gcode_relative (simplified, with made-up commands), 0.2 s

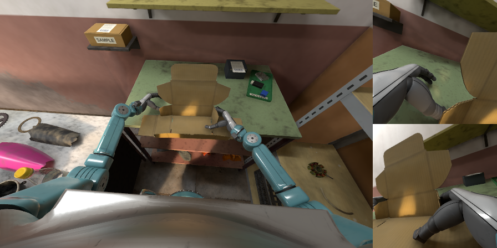R 519 -87 815, 22 87 -45, 96 -10 28, 81, tips 29 -1 123, 21 95 126, 4 95 125. L 592 159 829, 18 -85 -49, -98 -21 0, 81, tips 15 1 125, 21 -95 125, 5 -95 125. Base. Head 4 57. Camera 141 5 1339, 54 4 -84, 7 -100 0

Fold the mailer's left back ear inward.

T1 G91 G1 X0.0 Y0.0 Z0.0 A0.0 B0.0 C0.0 S92.2
T2 G91 G1 X-20.3 Y-27.5 Z0.8 A-0.5 B0.0 C-5.0 S81.0
